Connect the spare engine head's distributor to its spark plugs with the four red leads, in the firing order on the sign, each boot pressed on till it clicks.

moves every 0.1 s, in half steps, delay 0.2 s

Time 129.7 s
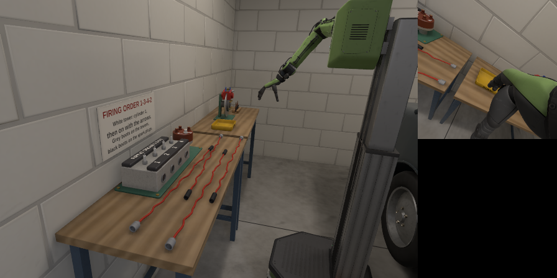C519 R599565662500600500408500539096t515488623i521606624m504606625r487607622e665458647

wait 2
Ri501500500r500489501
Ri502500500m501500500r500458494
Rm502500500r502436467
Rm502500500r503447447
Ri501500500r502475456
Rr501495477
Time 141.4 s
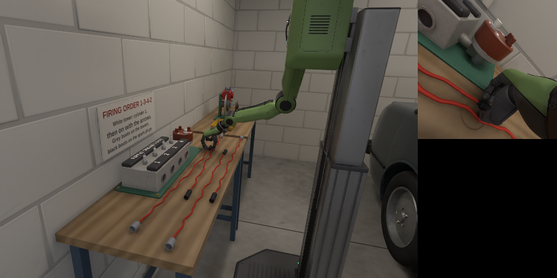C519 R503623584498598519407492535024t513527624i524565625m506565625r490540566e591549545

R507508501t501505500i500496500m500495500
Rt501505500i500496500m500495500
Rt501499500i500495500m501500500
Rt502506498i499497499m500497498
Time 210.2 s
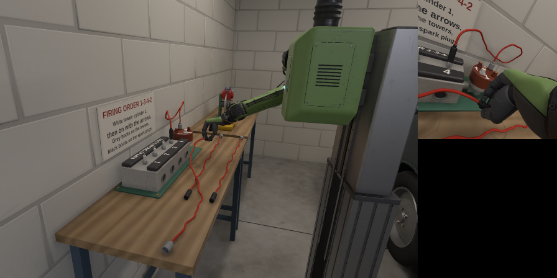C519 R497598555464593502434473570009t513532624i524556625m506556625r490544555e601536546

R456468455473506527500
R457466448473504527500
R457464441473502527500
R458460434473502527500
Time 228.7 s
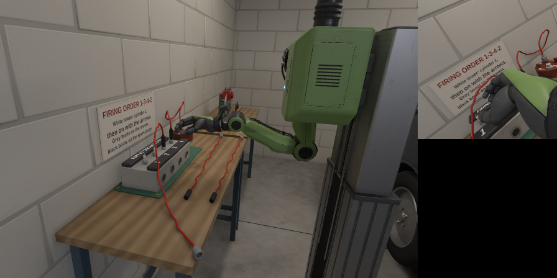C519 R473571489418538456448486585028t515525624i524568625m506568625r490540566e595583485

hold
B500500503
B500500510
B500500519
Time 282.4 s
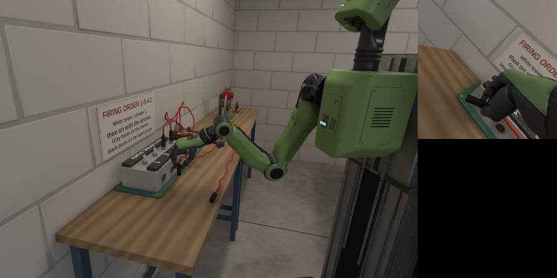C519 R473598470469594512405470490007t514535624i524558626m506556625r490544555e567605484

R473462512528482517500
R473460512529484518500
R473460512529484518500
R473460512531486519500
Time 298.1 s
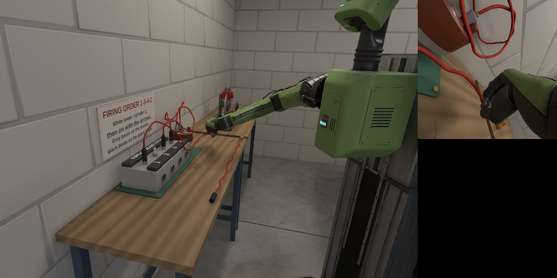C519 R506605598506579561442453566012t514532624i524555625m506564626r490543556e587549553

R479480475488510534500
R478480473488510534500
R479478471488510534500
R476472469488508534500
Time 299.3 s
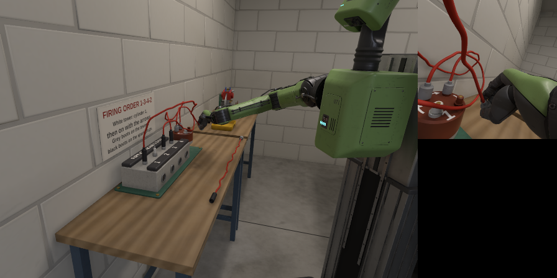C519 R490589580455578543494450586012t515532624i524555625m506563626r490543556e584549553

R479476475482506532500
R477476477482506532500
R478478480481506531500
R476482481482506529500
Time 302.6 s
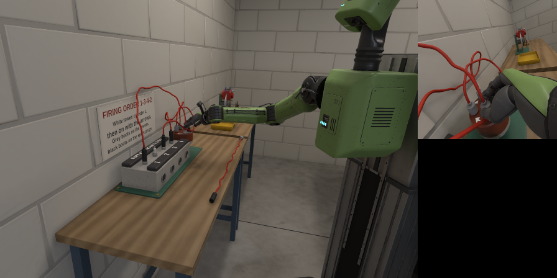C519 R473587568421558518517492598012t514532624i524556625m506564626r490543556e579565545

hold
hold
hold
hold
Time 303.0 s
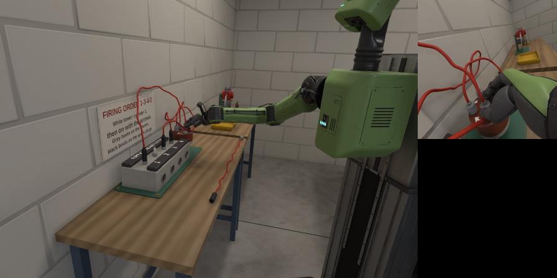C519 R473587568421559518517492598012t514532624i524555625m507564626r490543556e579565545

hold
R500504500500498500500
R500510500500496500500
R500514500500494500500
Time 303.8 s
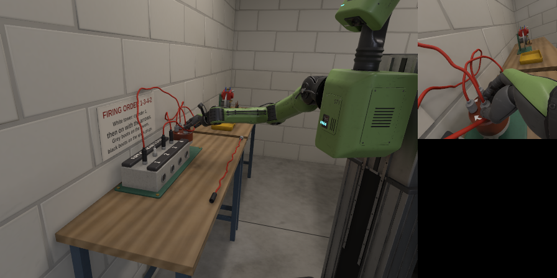C519 R473589568420558516514492599012t515533624i525555625m507564626r490543556e580564546

R499528502498492499500
R497528500
hold
R496528502498498496500
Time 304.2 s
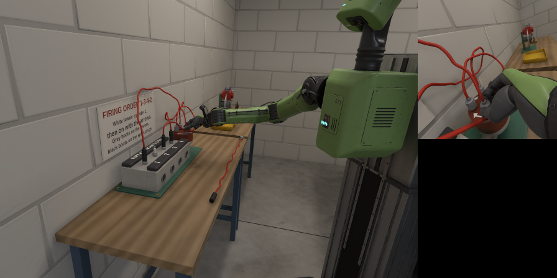C519 R473590568419558512508491599012t516533623i525556625m508565626r490543556e582562547

hold
hold
hold
hold
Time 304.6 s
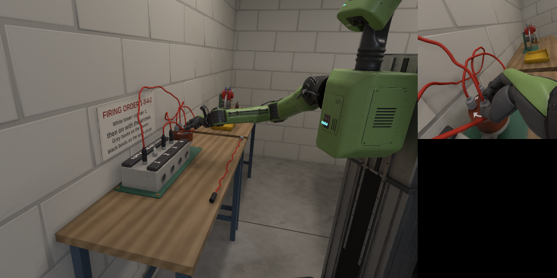C519 R473590568419558511507491599012t516534623i525556625m508565626r490543556e582562547

R496508502497510498500
R496492502497516498500
R494490501497514498500
hold
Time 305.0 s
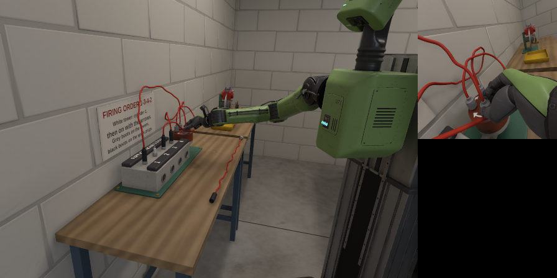C519 R473590568419558513509491599012t516533623i525556625m508565626r490543556e582563547

R500494500
hold
hold
hold
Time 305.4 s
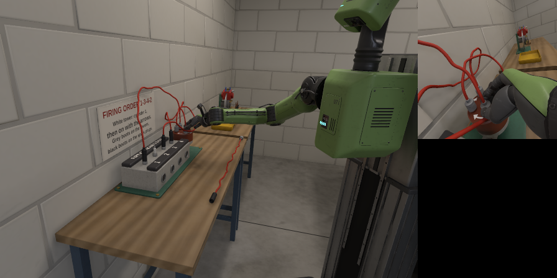C519 R473590568421559517515492599012t514533624i524555625m507564626r490543556e580565545

hold
Rm498483493
Rt503519494i498494497m499489495r500500502
R500494500t502503499i499506500m499499498r500498506
Rt501492500i501515500m500506499r500496507
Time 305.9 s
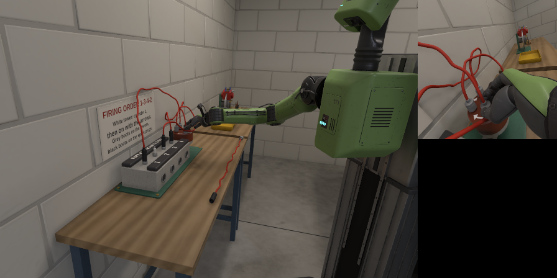C519 R473590568421559517515492599012t514532624i524555625m506564626r490543556e580565545

Rt502490500i500516500m500507499r500497507
R500498500t502489501i500513500m500507500r500500505
Rt501494501i499505501m500503501
Rt500499500i500501500r500501502
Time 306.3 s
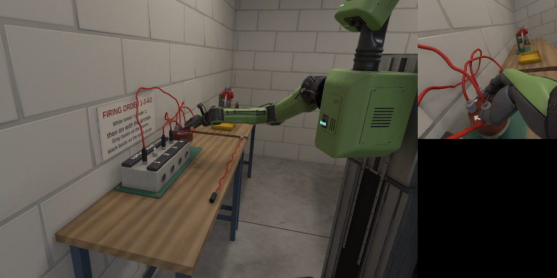C519 R473589568421559517515492598032t515524624i524571625m506571625r490539564e580565546

R504498498t500501500i500499500
R516488492503502500500
R530476485507506501500
R546464467510508500500
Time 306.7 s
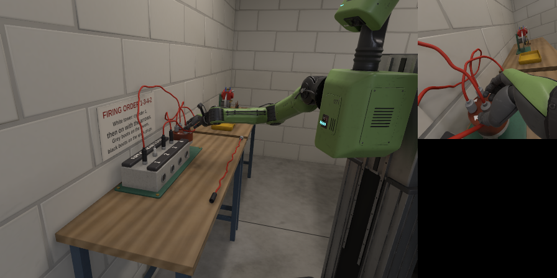C519 R473589568421559517516492598034t515523624i524571625m506571626r490540566e580565546

R557456453511508499500
R565462444516506490500
R567474444519504479500
R559492457519500472500
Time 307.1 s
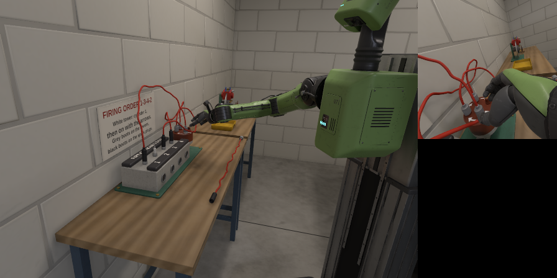C519 R485580560424558527521483596034t515522624i524571625m506571626r490540566e583553551

R547504476520498468500
R538512487519496466500
R533516490517494465500
R530522488514492463500
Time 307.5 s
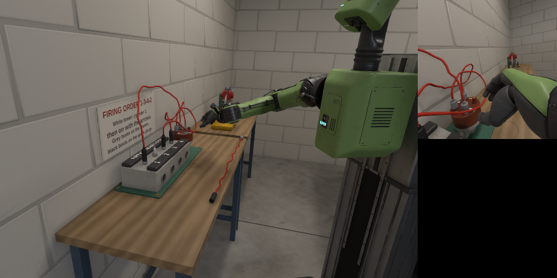C519 R495580554435568535516467593034t515522624i524571625m506571626r490540566e584549553

R526526483511490463500
R522530472507484465500
R518532464503480467500
R511534447498476470500
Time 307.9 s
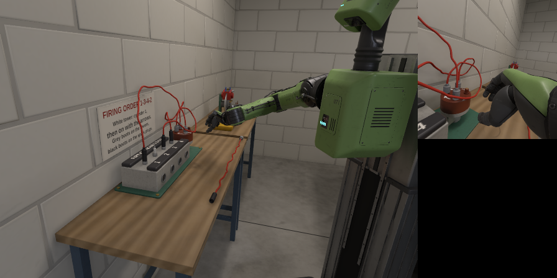C519 R502585551451579538499456590034t515522624i524571625m506571626r490540566e585550553

R505534435491474475500
R501532422488470480500
R497528414487466484500
R495522407487464487500
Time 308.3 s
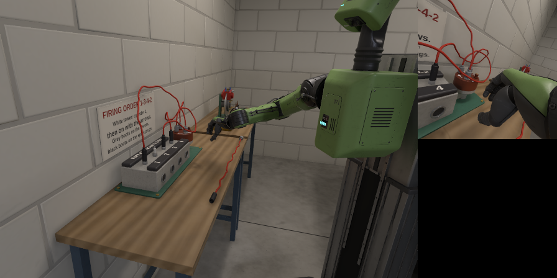C519 R505593538463589526472463588034t515523624i524571625m506571626r490540566e588562548

R493518403486464489500
R492514400487464490500
R494510401490464490500
R499508405493464489500
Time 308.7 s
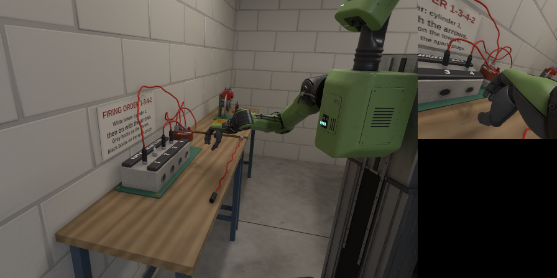C519 R504597517466594509448474581034t515523624i524571625m506571626r490540566e589578538

R501510409494466488500
R506510415497466488500
R509512418500466484500
R513514421501466483500
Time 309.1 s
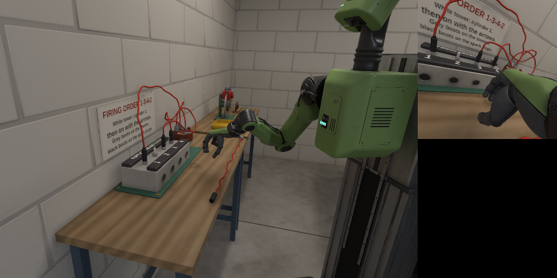C519 R504599500472596498430481569034t515523624i524571625m506571626r490540566e588590526

R515516423501466483500
R515518426500464484500
R518520425501464486500
R522526423499464489500
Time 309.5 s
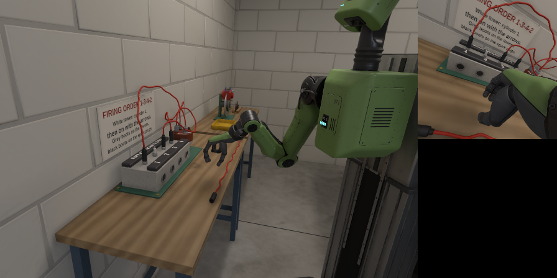C519 R507602483486599493412491546034t515523624i524571625m506571626r490540566e586604504

R523532422495466493500
R521536435490476500500
R516536457488490506500
R513530477488500509500
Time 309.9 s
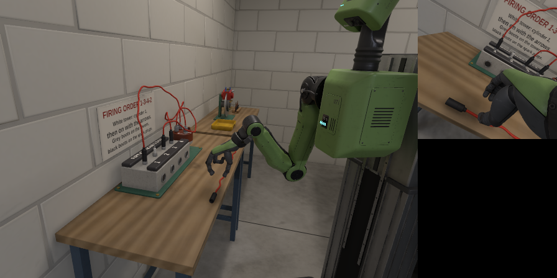C519 R512607469493599489404497526034t515523624i524571625m506571626r490540566e589608490

R509520489491504508500
R504508495493502505500
hold
hold
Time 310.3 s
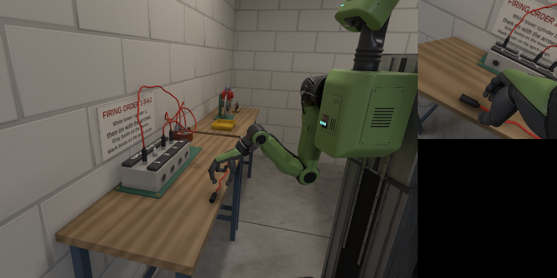C519 R514613464488598481404493526034t515523624i524571625m506571626r490540566e601609486

R500500500
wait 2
R487510494t500502500m500498499
R476522489497498500500t500511498i500495499m500494498r500500498
R471532488t500503500i500499500m500498499r499500500
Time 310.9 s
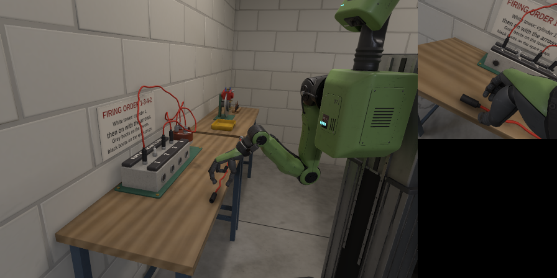C519 R514613464488597481404493526034t515523624i524571625m506571626r490540566e602609486

R477536490497498500500t501512497i499494499m500494498r500500498
R485534493t500496501i500500501m500501501r500500501
R492532497
R496526499
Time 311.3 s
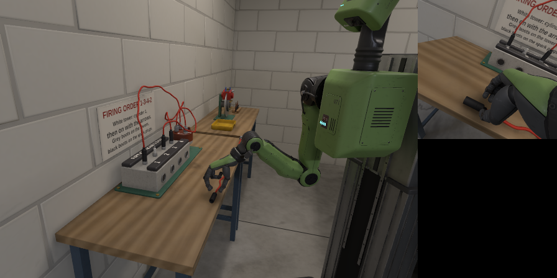C519 R508619462488597479403494525020t516531623i523567625m506566624r490540565e601610482

R500520500
R500510500500500500500
hold
hold
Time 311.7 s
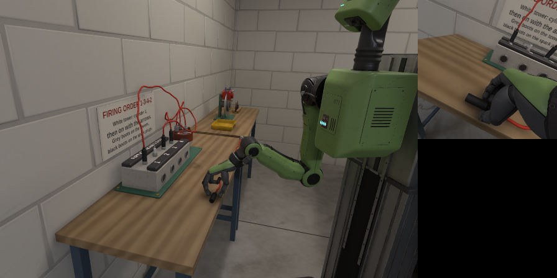C519 R508623461488597479403493524027t515526624i524569626m506568625r490540566e602610482

Rt500498501
Rt500503501i500495500m500496500
Rt500504500i500494500m500495500
Rt500505500i500494500m500495500
R499508502t500506500i500494500m500495500
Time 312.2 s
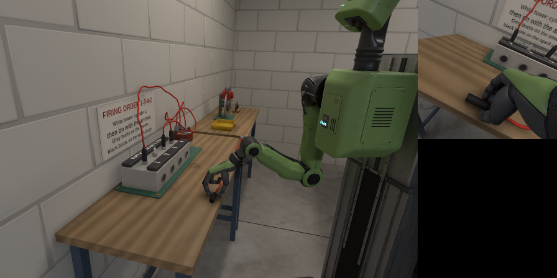C519 R508623461488597479403494524024t515527625i524566626m506566625r490540566e602610482

Ri500494500m500495500
Rt500505500i500494500m500495500
Rt500501499i500499499m500495500
Rm500495500
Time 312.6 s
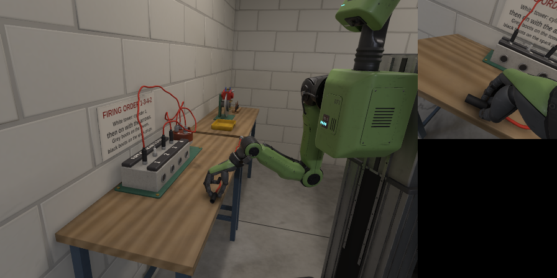C519 R508623461488597479403494524016t515530625i524561626m506560625r490540566e602610482

Rm500495500
Rt500508498i499496499m500499499
Rt501519495i498491498m499495497r500500498
Rt503528490i498486496m499491495r500500497
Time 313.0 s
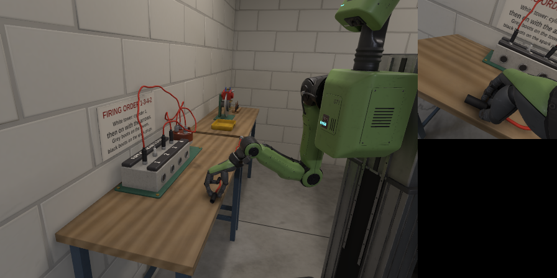C519 R507623461488597479403493524014t515528625i524560625m506556625r490540566e602610482

Rt503530488i497485494m499488494
Rt503527489r500500497
Ri497485494r500500497
hold
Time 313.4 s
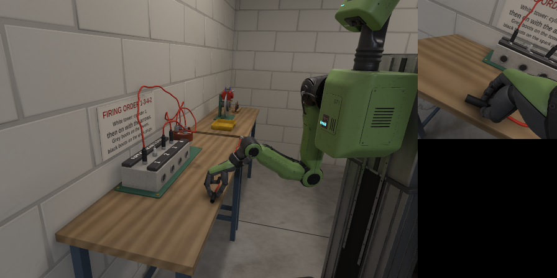C519 R507624461488597479403493524008t515534623i523559625m506555624r490540563e602610482

Rt503526489i498485494r500500497
R502502501
R499484502r500501497
R492462501503498502500
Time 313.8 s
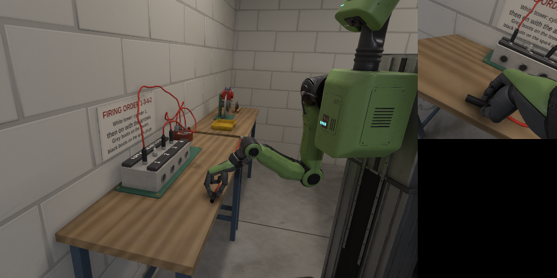C519 R507624461488597479403493524007t515535623i523558625m506555624r490540560e602610482

R479442507509492507500t503523491i498487495m500490495r500501498
R470432512517486511500t502518494i498489496m500492497r500501498
R462436519523482513500
R460444522527482514500r500501499
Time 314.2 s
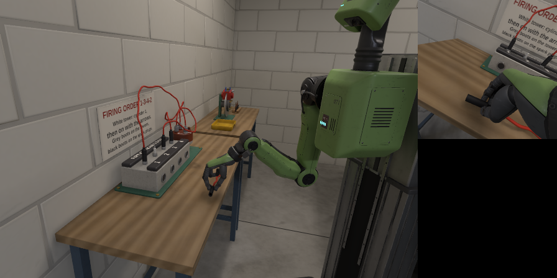C519 R505615463486597483403489521007t515535623i524558625m506555624r490541557e598610482

R457452525530482514500t502519493i498488496m499491496r500501500
R457456525530482514500
R456460527530482514500
R456462527530482514500
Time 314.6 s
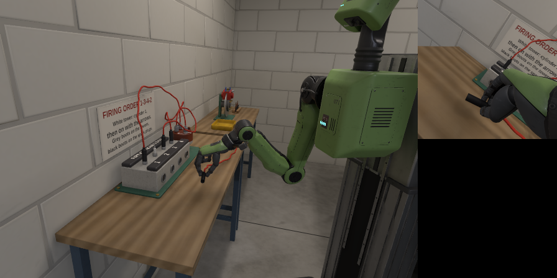C519 R496604468477597499403477505008t516534624i523558626m506555625r490543556e586609485

R455462528532484515500
R456462529532484515500
R455462531532486515500
R455460531532486515500
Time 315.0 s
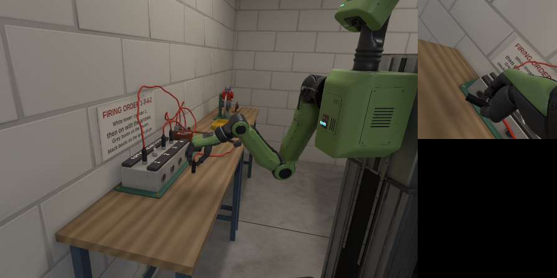C519 R486596474467593517406469487008t516534624i523558626m506555625r490543556e577607490

R454460533533488513500
R456458534533488513500
R453454534533490513500
R452452536533490513500
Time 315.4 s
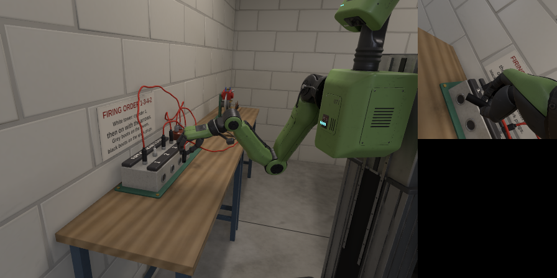C519 R476587481456583533411465470008t516534624i523558626m506555625r490543556e570603494

R449448539534492514500
R447446542534492514500
R443452539534492514500
R446462534534492514500
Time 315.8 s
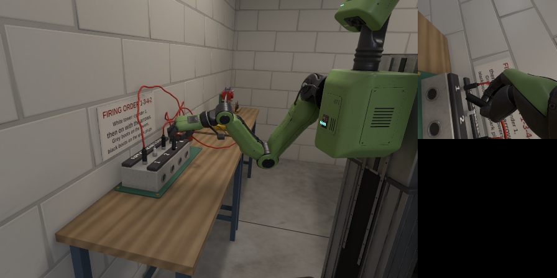C519 R464575491445567550418466454008t516534624i523559626m506555625r490543556e561598500

R456478527534490512500t501521492i498487495m499491495
R468490521534490509500t502524491i498486495m499490495
R475498516535490507500t501522492i498487495
R477500513536488506500t501520493i498488496m500492496
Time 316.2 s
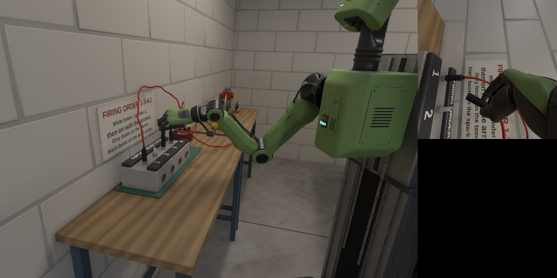C519 R455570496437551559423471443008t516534624i524559626m506555625r490543556e557595502

R477506513536490506500
R477514513533490506500m499491496
R477524513529490505500
R479534511523492503500
